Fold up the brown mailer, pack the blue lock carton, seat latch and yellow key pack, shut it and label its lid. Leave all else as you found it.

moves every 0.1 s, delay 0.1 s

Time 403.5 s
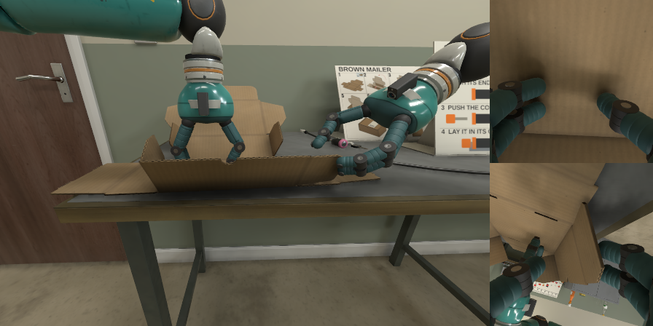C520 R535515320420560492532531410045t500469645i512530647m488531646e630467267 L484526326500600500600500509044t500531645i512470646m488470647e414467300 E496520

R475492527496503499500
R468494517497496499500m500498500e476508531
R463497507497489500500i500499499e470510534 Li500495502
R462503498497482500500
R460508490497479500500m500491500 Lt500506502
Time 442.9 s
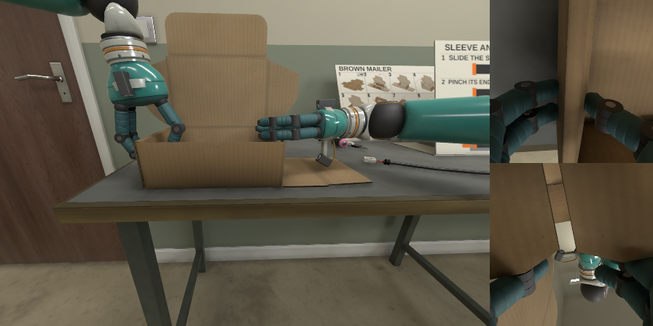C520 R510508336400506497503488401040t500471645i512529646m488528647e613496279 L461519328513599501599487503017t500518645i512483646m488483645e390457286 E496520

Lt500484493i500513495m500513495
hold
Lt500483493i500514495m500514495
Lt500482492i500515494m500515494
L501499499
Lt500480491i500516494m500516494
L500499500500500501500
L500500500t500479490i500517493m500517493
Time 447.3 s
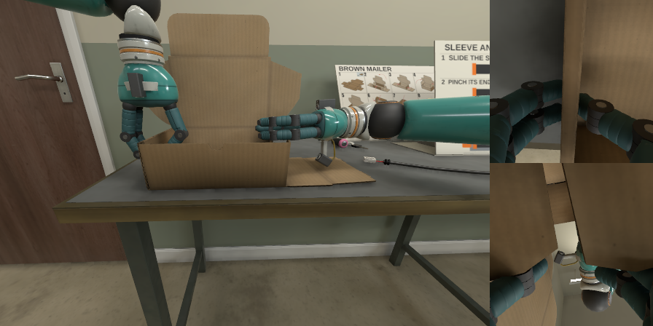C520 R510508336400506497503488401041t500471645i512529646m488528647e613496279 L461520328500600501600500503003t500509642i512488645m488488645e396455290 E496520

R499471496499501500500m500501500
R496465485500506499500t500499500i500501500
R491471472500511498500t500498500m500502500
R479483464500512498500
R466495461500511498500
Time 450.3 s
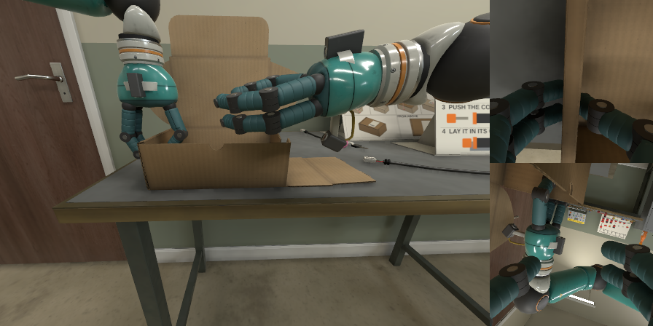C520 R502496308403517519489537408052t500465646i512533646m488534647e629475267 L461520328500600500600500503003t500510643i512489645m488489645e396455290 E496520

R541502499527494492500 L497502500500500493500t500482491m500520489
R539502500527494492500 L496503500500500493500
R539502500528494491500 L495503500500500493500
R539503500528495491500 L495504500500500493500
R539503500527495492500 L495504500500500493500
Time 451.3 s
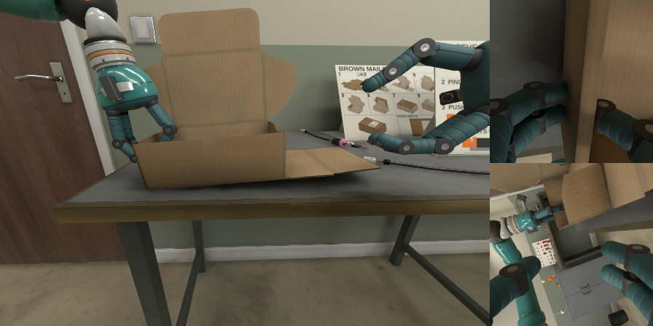C520 R544499306407531521527594481052t500465646i512533646m488534647e638486231 L459520328525597501597475503004t500511644i512491644m488491644e385459282 E496520

R513529505505499499500 L496505500499500494500
R505515503
hold
hold
hold
hold
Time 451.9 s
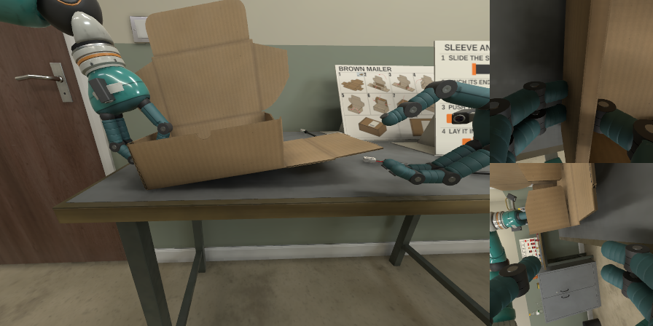C520 R551509308408531523530595493052t500465646i512533646m488534647e635494226 L458520328533594501594467503004t500511644i512491644m488491644e382460279 E496520

hold
R500499501
hold
R500499501
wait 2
L495506499500501494500
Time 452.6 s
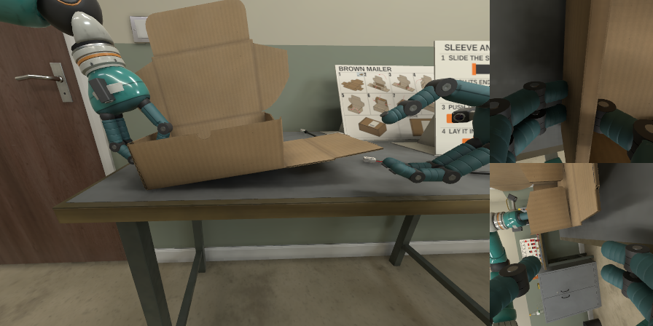C520 R551509308408531523530595493052t500465646i512533646m488534647e635494227 L458520328533594501594467503004t500511644i512491644m488491644e382460279 E496520

L493507499500501488500
R499500500 L493507500500501491500t500478488i500516492m500516492
hold
hold
hold
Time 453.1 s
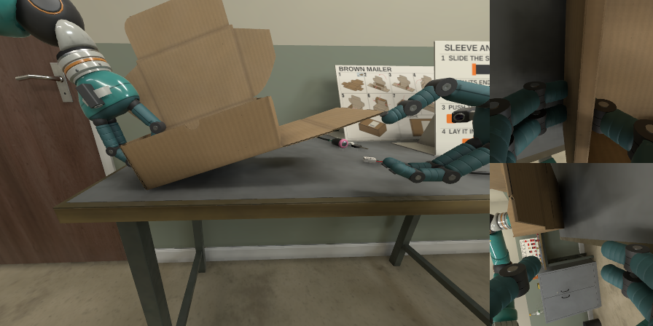C520 R551509308408531523530595493052t500465646i512533646m488534647e635494227 L457520328544590501590456501003t500512644i512491644m488491644e378462275 E496520

R494488500
R489477502
R492482515500499502500
R497493531501497504500
R499499539501496505500
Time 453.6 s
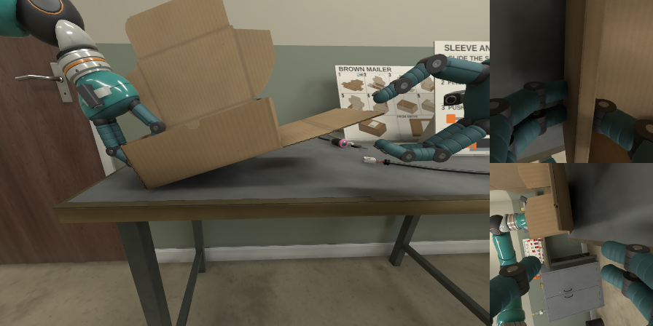C520 R548502314406528521528596494052t500465646i512533646m488534647e635493235 L457520328544590501590456501003t500512644i512491644m488491644e378462275 E496520

R499501538501496504500
R499501523
R499500508500499501500e499499506
Re501497501
hold
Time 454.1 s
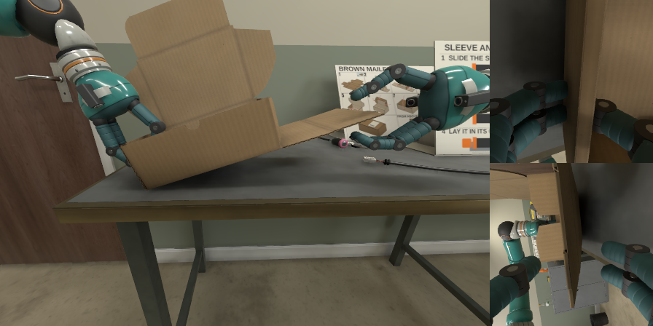C520 R548502324404524517524597496052t500465646i512533646m488534647e631497246 L457520328544590501590456501003t500512644i512491644m488491644e378462275 E496520

hold
hold
R500501500
R501501500
hold
hold
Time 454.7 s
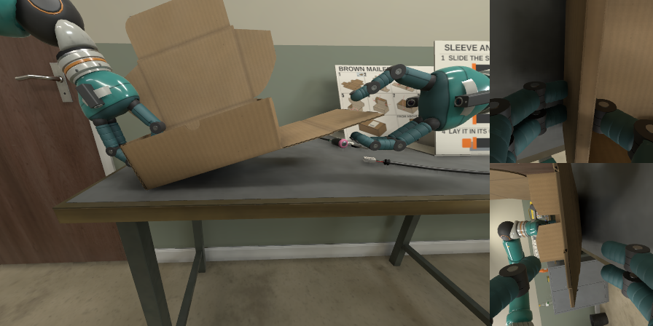C520 R548502324404524517524597496052t500465646i512533646m488534647e632496245 L457520328544590501590456501003t500512644i512491644m488491644e378462275 E496520

hold
L503504499499500508500t500489495i500508497m500508497
R500501501 L506502499499500517500t500501500i500501500m500501500
R501504501 L509501500499500521500t500502500i500499500m500499500
R502507500 L509500500499499521500t500502500i500497500m500497500
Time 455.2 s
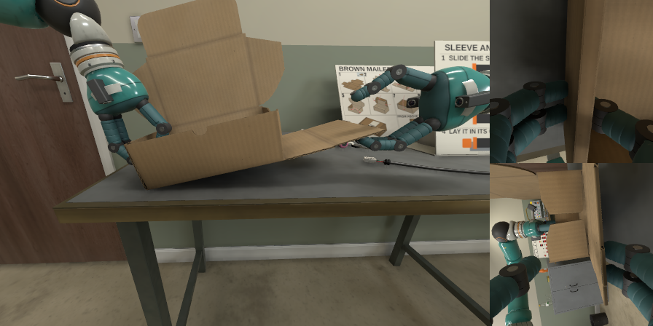C520 R548502324404524517524597496052t500465646i512533646m488534647e632496245 L458520328530596500596470501006t500514644i512491644m488491644e382461279 E496520

R503508500 L509498500499499521500t500503500i500496500m500496500
R503508500 L509497499500500520500t500508501i500491501m500490501
R503508500 L509500499500500517500t500515501i500483502m500481502
R503508500 L509503499500500513500t500513501m500484502e526494516
R503508500 L508505499499500511500m500490501e523495513
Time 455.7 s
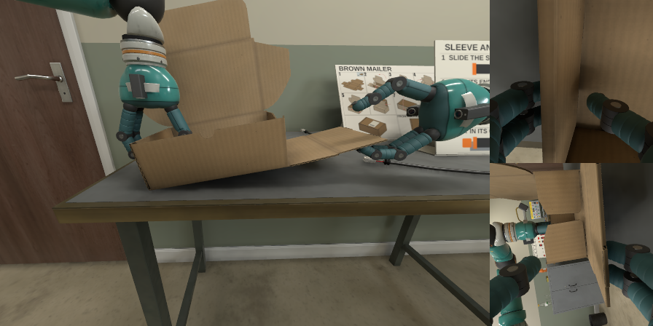C520 R549506324404524517524597496052t500465646i512533646m488534647e631498244 L462520327495600500600505502031t500525645i512477646m488476646e397456291 E496520

R502508500 L507506499499500510500
R501505500 L505507499500500507500t500502500
L503507499500500505500
L501507499i500499500
L500507500
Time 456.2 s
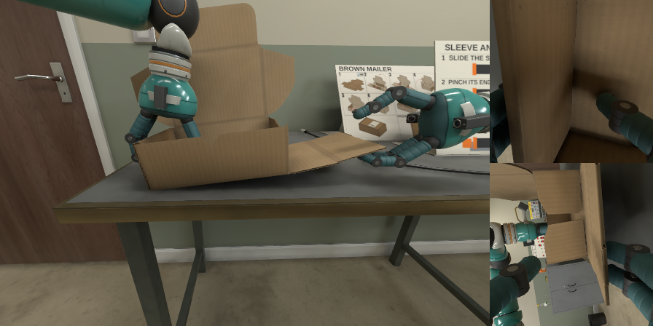C520 R550509324404524517524597496052t500465646i512533646m488535647e631500244 L464523327481598499598519502042t500530645i512471646m488470646e407456296 E496520

L499509500
L499510500t500502501
Rm500498500
Rm500497500 Lt500504502
L497507499
Lt500505502
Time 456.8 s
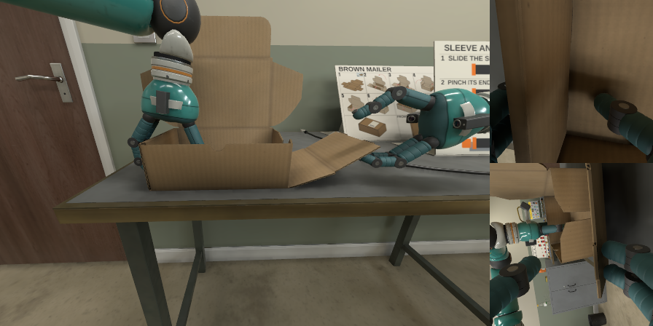C520 R550509324404524517524597496053t500465646i512534646m488535647e630500244 L465525327482598500598518502041t500528644i512471646m488470646e407457297 E496520

R499498502500500501500m500497499 Lt500506502
R495487511501497506500
R490476519501493511500m500497499 Lt500506503
R482470516501490512500 Lt500507503
R475468509501489512500m500497500
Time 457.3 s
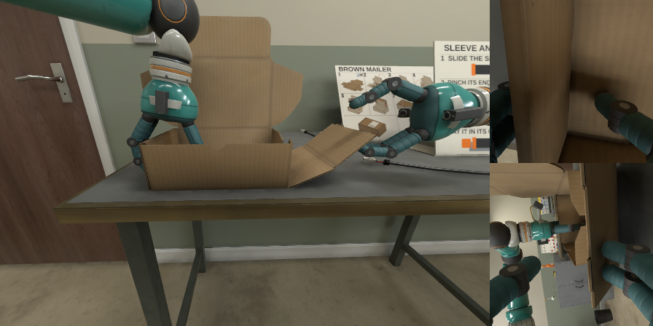C520 R548504328402516513516599498052t500465646i512534646m488535646e627503250 L465525327482598500598518502041t500529645i512471646m488470646e407457297 E496520

R470469504501490511500m500497500
R470473502500492509500 Lt500508502
R480483501500496505500
Lt500508502
Lt500509502
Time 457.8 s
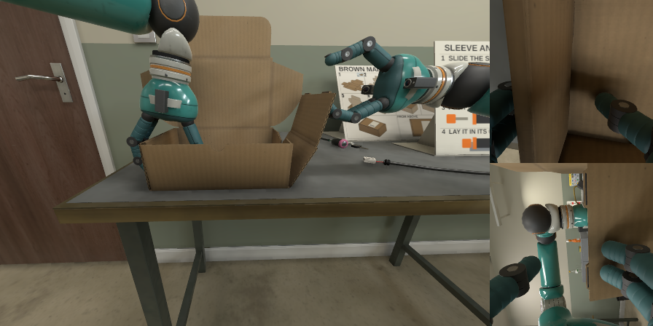C520 R535489330400499497499600500051t500465646i512534646m488533646e618507264 L465524327483598500598517502042t500529646i512471646m488470646e407457296 E496520

Rm500499500 Lt500509501
R497500500500500501500
R481496500500500502500 Lt500510501
R464492499499500503500m500500501
R457494499
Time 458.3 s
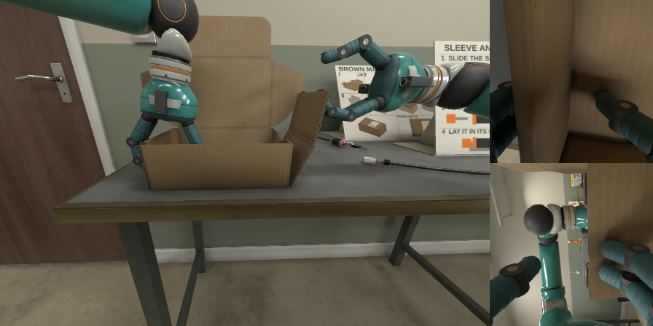C520 R532488330400497497497600500051t500465646i512534646m488532646e617508265 L464525327482598500598518502042t500530645i512471646m488470646e407457296 E496520

R457500499500500499500m500501500 Lt500510502
R460506500500500497500m500502500
R467511500
R492513500500501503500
R516513501500501508500m500502500
